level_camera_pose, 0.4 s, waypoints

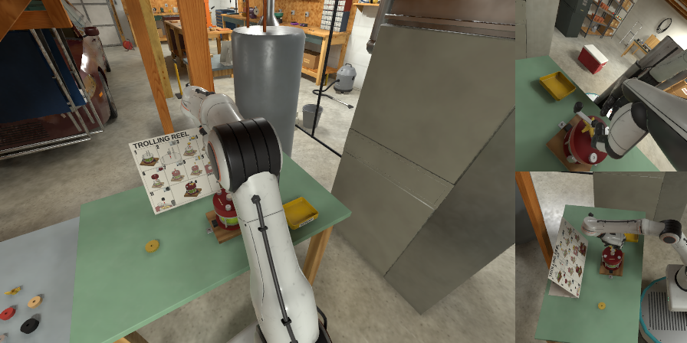R -74 522 575, 2 100 -1, 70 -1 -72, 6, tips 24 47 154, 25 87 157, 9 61 105, -14 58 91, -30 55 84. Base. Camera 722, 0 63 77, 100 0 0
R481631394502600499570499428006t500500500i500500500m500500500r500500500l500500500 B500500500

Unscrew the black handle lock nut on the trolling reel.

R481633394499600497497497400006m499501501r500499503l501500500
